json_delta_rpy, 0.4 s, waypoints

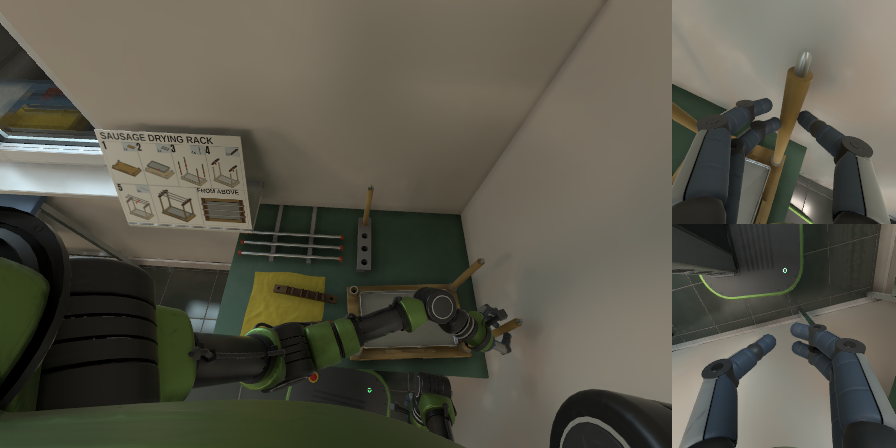R 104 -221 750, 7 0 -100, 100 0 7, 16, tips 0 -18 145, 12 16 146, -12 16 146. L 330 -367 1045, 35 -75 -56, -88 -47 9, 22, tips 0 24 145, 12 -21 147, -12 -10 147. Base. Camera 97 12 1825, 49 10 -86, 20 -98 0

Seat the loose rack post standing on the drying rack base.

{"right": {"position": {"x": 0.2, "y": 0.4, "z": -0.3}, "thumb": {"thumb_x": 0.0, "thumb_y": -0.9, "thumb_z": 0.2}, "index": {"index_x": 0.0, "index_y": -0.4, "index_z": 0.0}, "middle": {"middle_x": 0.0, "middle_y": -0.4, "middle_z": 0.0}}, "left": {"position": {"x": 0.1, "y": -0.2, "z": -0.2}, "grip": 0.00, "thumb": {"thumb_x": 0.0, "thumb_y": -12.0, "thumb_z": -2.9}, "index": {"index_x": 0.0, "index_y": 10.4, "index_z": -3.2}, "middle": {"middle_x": 0.0, "middle_y": 9.5, "middle_z": -3.8}}, "base": {"forward": -0.4, "left": -0.2, "turn_left": 0.0}}
